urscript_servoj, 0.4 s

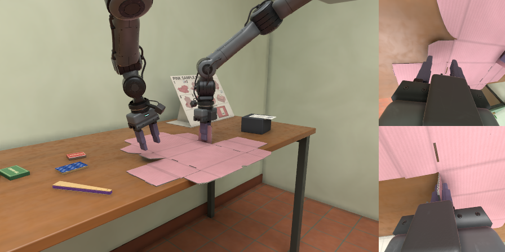R joints 67 4 -123 44 -50 7 -41, 534 -121 27, 0 0 -100, 0 100 0, 6. L joints 60 27 -95 60 -53 0 119, 527 170 62, 0 -26 -96, 0 -96 26, 47. Torso joints 575. Base. Camera -228 715 326, 70 -68 -22, -70 -72 0
servoj([1.1769, 0.0668, -2.1542, 0.7664, -0.8704, 0.1151, -0.7133]) # right
rq_move(238) # right
servoj([1.0557, 0.4715, -1.6522, 1.0409, -0.9251, -0.0015, 2.0845]) # left
rq_move(128) # left
set_torso([0.575])
set_base([0.000, 0.000, 0.0000])

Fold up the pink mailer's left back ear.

servoj([1.1776, 0.0671, -2.1528, 0.7668, -0.8699, 0.1168, -0.7137]) # right
rq_move(255) # right
servoj([0.9886, 0.4522, -1.6430, 0.8819, -0.8349, 0.1613, 1.9619]) # left
set_base([0.000, 0.000, 0.0001])
